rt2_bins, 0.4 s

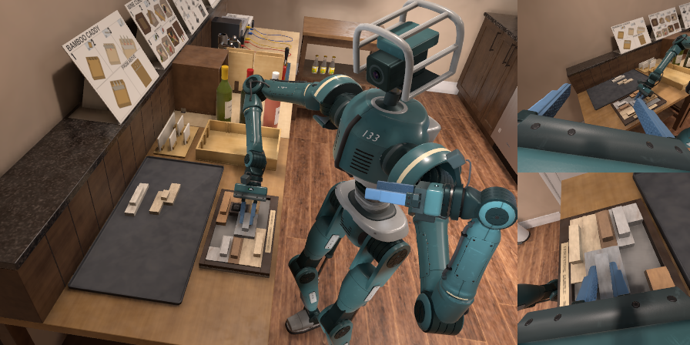R 390 -107 57, 35 61 -71, 87 -50 0, 22. L 288 292 496, 63 -74 -24, -75 -50 -43, 110. Base. Camera 778 726 982, -35 -71 -61, -92 39 8

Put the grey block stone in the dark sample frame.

0 128 128 120 128 128 128 255 128 128 128 128 128 128 0 128 128 128
